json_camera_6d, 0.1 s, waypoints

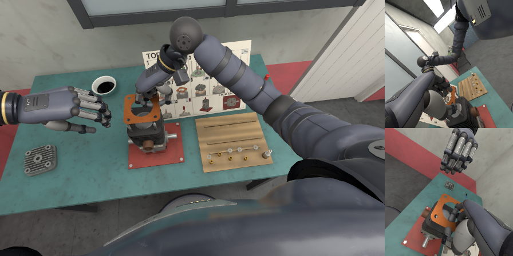R -107 -65 543, 5 56 82, -100 10 -1, 6, tips 17 32 106, 18 61 109, 6 45 62, -10 43 56, -22 42 51. L -222 -5 427, 40 31 86, -88 41 26, 30, tips 15 -25 125, 21 -69 125, 4 -70 126, -12 -70 122, -28 -72 109. Base. Head -16 63. Camera 732, 0 -45 -89
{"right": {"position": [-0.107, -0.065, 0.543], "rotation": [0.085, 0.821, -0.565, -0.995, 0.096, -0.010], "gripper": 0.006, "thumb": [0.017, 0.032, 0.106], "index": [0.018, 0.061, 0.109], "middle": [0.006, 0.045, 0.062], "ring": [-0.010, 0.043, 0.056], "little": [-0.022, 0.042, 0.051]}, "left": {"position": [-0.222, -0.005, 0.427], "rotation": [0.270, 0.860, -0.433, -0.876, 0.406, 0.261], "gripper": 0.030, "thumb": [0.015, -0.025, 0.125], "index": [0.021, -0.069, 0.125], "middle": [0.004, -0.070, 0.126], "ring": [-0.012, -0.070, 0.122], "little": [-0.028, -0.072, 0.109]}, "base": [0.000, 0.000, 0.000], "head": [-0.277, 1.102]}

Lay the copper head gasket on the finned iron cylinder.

{"right": {"position": [-0.118, -0.057, 0.555], "rotation": [0.089, 0.820, -0.565, -0.995, 0.096, -0.017], "gripper": 0.000, "thumb": [0.018, 0.039, 0.103], "index": [0.020, 0.051, 0.103], "middle": [0.007, 0.045, 0.062], "ring": [-0.010, 0.044, 0.055], "little": [-0.021, 0.041, 0.051]}, "left": {"position": [-0.221, -0.005, 0.427], "rotation": [0.267, 0.860, -0.435, -0.878, 0.403, 0.259], "gripper": 0.028, "thumb": [0.015, -0.024, 0.125], "index": [0.021, -0.069, 0.126], "middle": [0.004, -0.070, 0.126], "ring": [-0.012, -0.070, 0.122], "little": [-0.028, -0.072, 0.109]}, "base": [0.000, 0.000, -0.001], "head": [-0.294, 1.102]}
